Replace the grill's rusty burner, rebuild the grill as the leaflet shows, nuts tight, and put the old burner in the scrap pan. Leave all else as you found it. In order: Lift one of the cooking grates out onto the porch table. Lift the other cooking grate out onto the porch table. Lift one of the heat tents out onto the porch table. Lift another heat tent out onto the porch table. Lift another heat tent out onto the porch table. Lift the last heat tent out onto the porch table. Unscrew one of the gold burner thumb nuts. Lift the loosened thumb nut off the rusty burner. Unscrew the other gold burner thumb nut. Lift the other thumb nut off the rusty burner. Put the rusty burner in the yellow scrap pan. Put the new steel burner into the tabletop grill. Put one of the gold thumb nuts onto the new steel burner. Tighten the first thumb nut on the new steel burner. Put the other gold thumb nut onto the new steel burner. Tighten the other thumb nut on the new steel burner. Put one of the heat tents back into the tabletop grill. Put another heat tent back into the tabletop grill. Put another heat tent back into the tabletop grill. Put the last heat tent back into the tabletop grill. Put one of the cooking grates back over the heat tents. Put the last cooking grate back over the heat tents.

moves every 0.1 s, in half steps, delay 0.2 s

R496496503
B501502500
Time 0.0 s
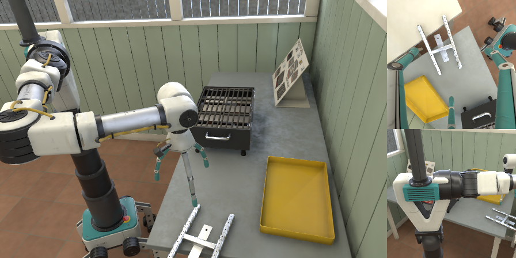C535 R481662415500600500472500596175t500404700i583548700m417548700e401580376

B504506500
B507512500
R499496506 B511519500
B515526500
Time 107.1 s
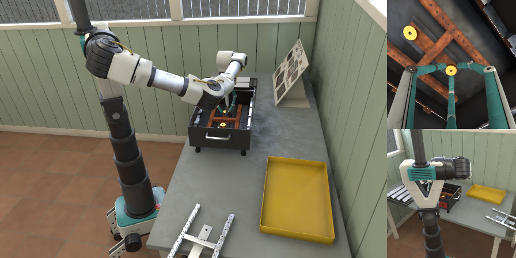C535 R526704580499600500503500600028t500480700i518510700m482510700e502630493

R496498503500504498500t500506498i495498498m506496497
Rt500514496i488494495m515490494
Rt500517495i484491494m520488493
Rt500515495i484491494
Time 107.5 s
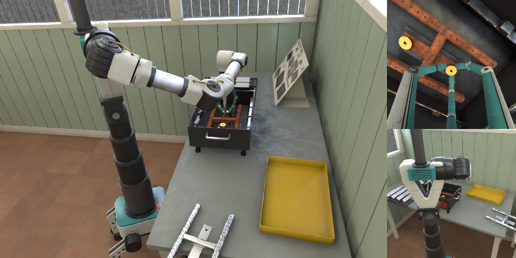C535 R526704579499600500517500599024t500481700i515508700m484510700e502630494

Rm518489493
Rt500517495i481490493m520488492
Rt500518494i478488491m522486491
Rt500520493i476487490m524485489
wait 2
R496498503500450500500
R496496503500400500500
R496496503500358500500
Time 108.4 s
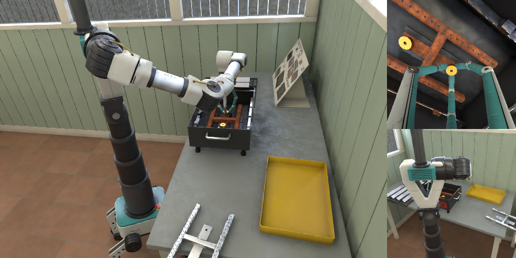C535 R527704579500600500517500599021t500483699i515508699m486508699e502630494

R496496503500340500500i478486490m526488489
R496498503500334500500
R496496503500332500500
R496496503500330500500
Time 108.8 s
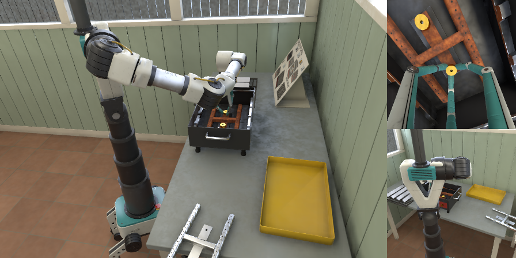C535 R526704579500600500458500591020t500483699i514509699m485507699e503627494

R498496500500330500500
R498496500500330500500
R498496502500332500500
R498498502500332500500
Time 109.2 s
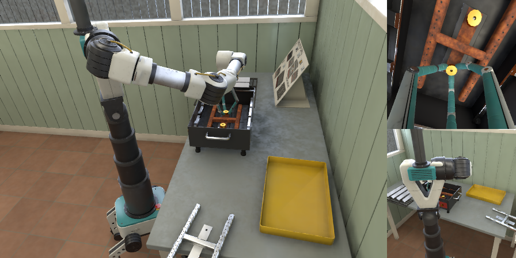C535 R526704580500600500403500524020t500483699i515508699m486508699e506623493

R498498502500332500500i477485489
R498496500500330500500
R498496500500330500500
R498496500500330500500
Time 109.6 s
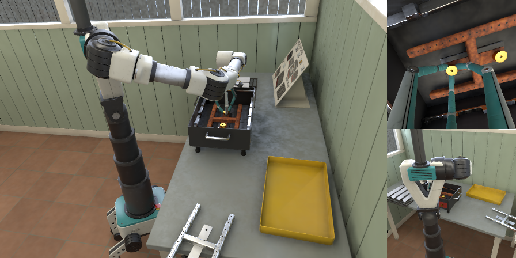C535 R526704580500600500420500440020t500484699i515509699m486509699e507619494

R498496500500330500500
R498498502500330500500
R498496502500332500500
R498496502502332500500
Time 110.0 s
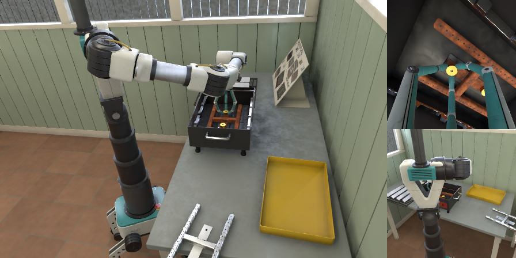C535 R526704579500600500487500401020t500484699i515509699m486509699e508615494

R498496502502332500500
R498496502500330500500
R498496502500330500500
R498496502500330500500i478484490m526488490
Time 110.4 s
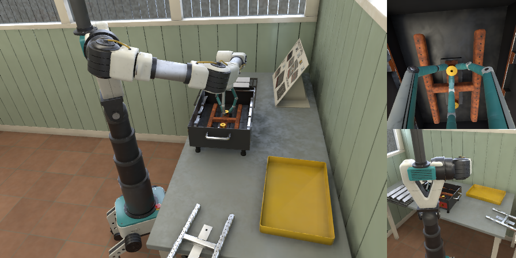C535 R526704579500600500577500436020t500484699i514509699m485508699e509613494

R498496502500330500500
R498496502500330502500
R499496504500348500500t500514496i483488493m520490493
R497498505500430500500t500505499i494496498m507497498
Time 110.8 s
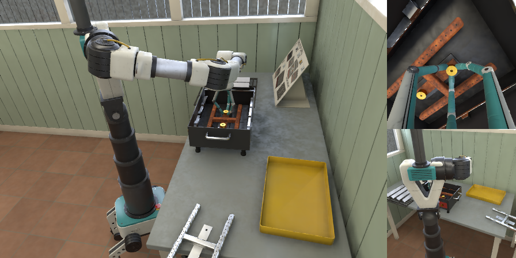C535 R526704579500600500598500520020t500483699i515509699m486509699e510610494

R496498503500528500500t500500499i500501500m499500500
R496498503500608500500t500500499i501501500m499501500
R496498503500648500500t500499500i501501500m499501500
R496498503500662500500t500499500i502502500m499501500
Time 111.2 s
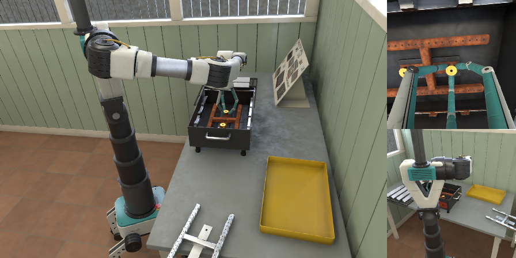C535 R527704579500600500575500566023t500481699i515509699m484509700e510609495

R498498500500666500500t500497500i503502500m497501500e495522495
R498498500500668500500t500498500
R498498500500670500500m498500499
R496498501500670500500t500499500
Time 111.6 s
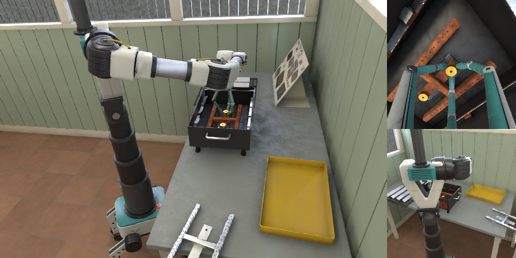C535 R526704580500600500600500491029t500479699i518511699m482511700e510611495

R498498500500670500500i501500500m499501500
R496498501500668500500
R498498500498668500500t500499500
R496498501498668500500
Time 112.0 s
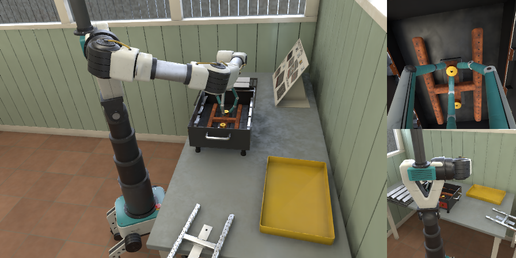C535 R526704580500600500555501417032t500477699i519511699m480511699e509614494

R498498502498670498500
R498498502498670498500
R496498501500670498500
R496498501500668500500
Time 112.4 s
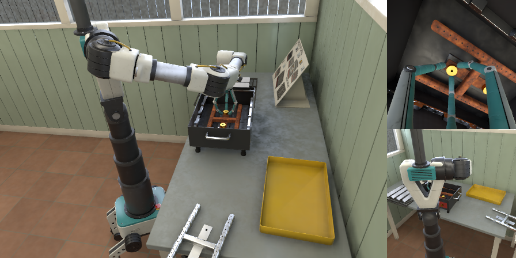C535 R526704580500600500469500405034t500477699i520511699m480512700e508616494

R498498500500668500500
R498498500500668500500
R498498502498670500500e486532500
R496498503498670500500
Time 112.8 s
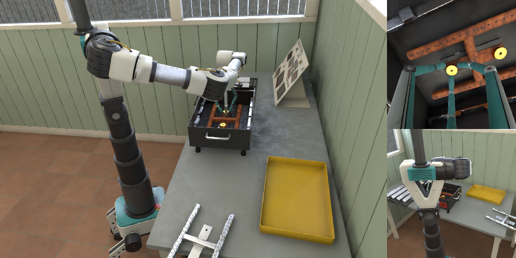C535 R526704580500600500406500465034t500476699i520511699m480512700e507620493

R496498501498670500500
R498498500500668498500
R498498500500668498500
R498498502500668498500
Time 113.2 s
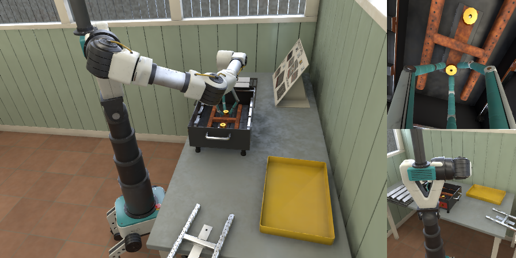C535 R526704580499600500414499551034t500476699i520511699m480512700e505624493

R498500500500662500500t500502500i498499500m503498500
R498498500500620500500t500508500i496498500m505497500
R498498500500572500500t500510500
Rt500504500i496498500m505497500
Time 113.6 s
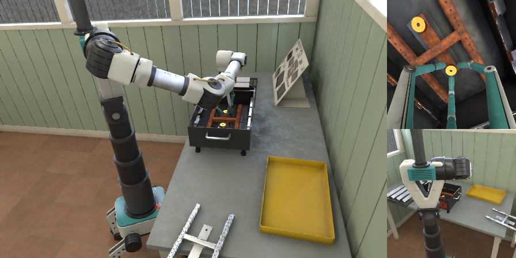C535 R526704580500600500475500597034t500477699i520511699m480512700e503629493

R496498503t500498500i496498501m500499500
Rt500505498i496498498m505497498
Rt500514496i488493495m514492495
Rt500521493i481489492m522488491
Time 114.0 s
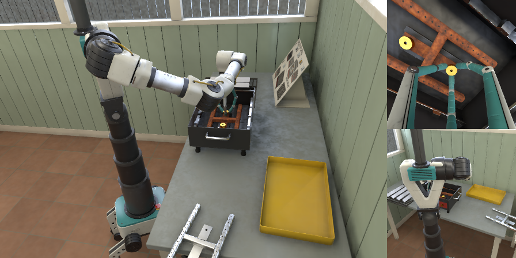C535 R527704579500600500517500599024t500481700i516509700m484509700e502630493

Rt500521493i479488491m523487490
Rt500521492i478487490m524486489
Rt500520493m523486490
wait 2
R497496505500450500500
R497496505500400500500
R497496505500356500500
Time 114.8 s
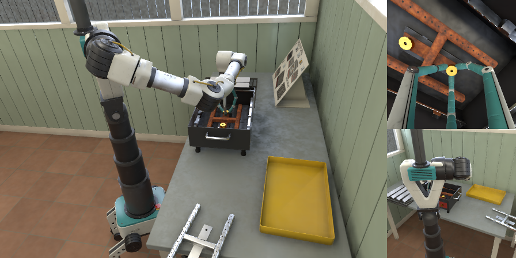C535 R527704579500600500517500599020t500484699i515508699m485508699e502630493

R496496503500338500500i480485491m525489490
R496496503500332500500
R496496503500330500500
R496496503500330500500
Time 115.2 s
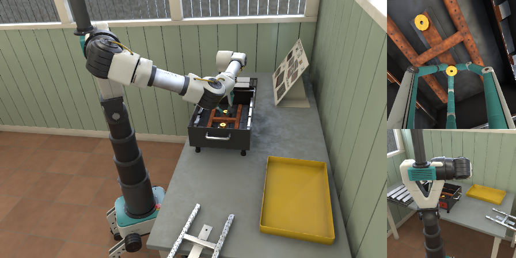C535 R526704579500600500459500591020t500483699i514509699m485507699e504627493

R496496503500330500500
R496496503500330500500
R496496503500330500500
R496496503500330500500i478484490
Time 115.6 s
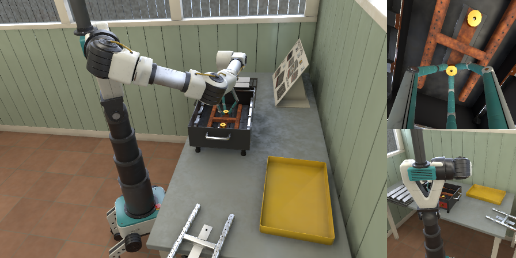C535 R526704579500600500403500525020t500483699i515508699m485508699e506623493

R496496501500330500500
R498496500500330500500
R498496500500332500500
R498496500500332500500
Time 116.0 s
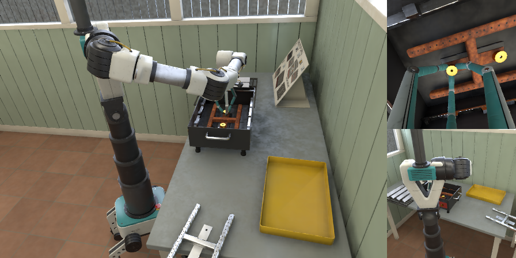C535 R526704580500600500421500439020t500484699i515508699m486508699e507619494

R498496500500332500500
R498498502500330500500
R498496502500330500500
R498496502500330500500
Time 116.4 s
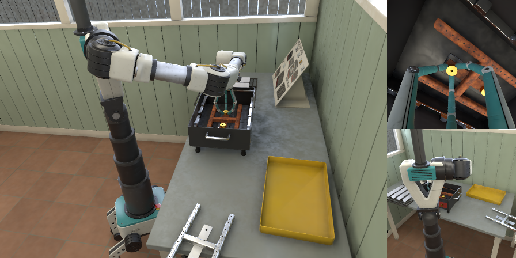C535 R526704579500600500498500400020t500484699i515508699m486508699e508615494

R498496502500330500500
R498496502500330500500
R498496502500332502500
R498498502500332502500
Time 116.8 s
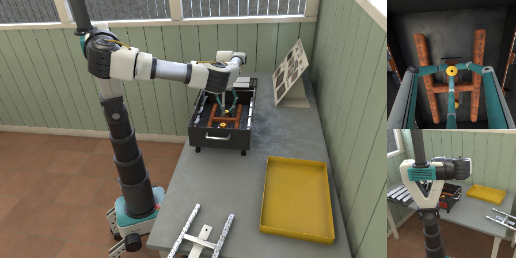C535 R526704579500600500577500436020t500484699i515508699m486508699e509612494

R498496502500332502500
R498496502502330500500
R499496504502346500500t500515495i484487493m518490493
R497496505500430500500t500505499i494496498m506497498
